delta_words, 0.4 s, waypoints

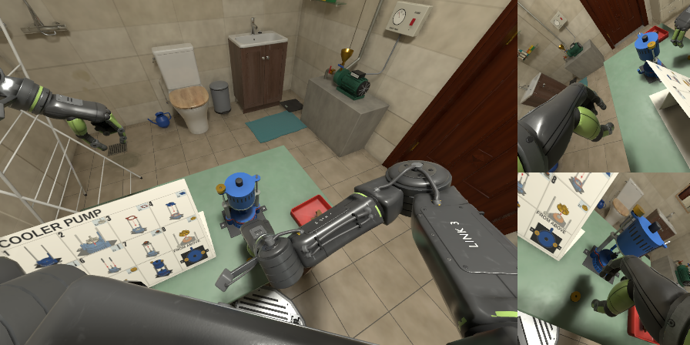R -17 536 169, 1 100 0, -42 1 91, 48, tips 15 15 125, 24 79 126, 6 78 125, -10 40 66, -21 39 59. L -398 320 371, 0 100 0, -82 1 -57, 17, tips 15 -24 124, 15 -70 125, 7 -43 74, -10 -41 67, -21 -39 60. Base. Head 11 50. Camera 657, 0 77 64, 100 0 0

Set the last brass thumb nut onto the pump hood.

R left 6 down 79 near 18 tipaway 0t500500500i500500500m500500500r500500500l500500500 L right 0 close 1t500500500i500500500m500500500l499500500 B500500500 E499500
